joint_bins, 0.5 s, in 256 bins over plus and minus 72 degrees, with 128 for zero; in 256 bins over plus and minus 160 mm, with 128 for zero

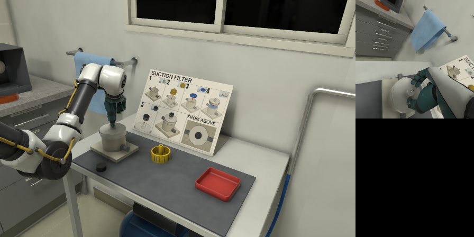R joints 32 10 93 25 -90 -21, 572 -242 143, 0 0 -100, 90 44 0, 35, tips 15 21 124, 24 71 126, 6 72 125, -10 40 66, -21 39 59. Torso joints 456. Base. Camera -234 -650 568, 89 17 -42, 20 -98 4

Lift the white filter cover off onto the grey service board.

126 128 126 128 132 127 55 129 133 127 128 124 127 128 124 127 128 128 128 128 128 127 128 128 128 128
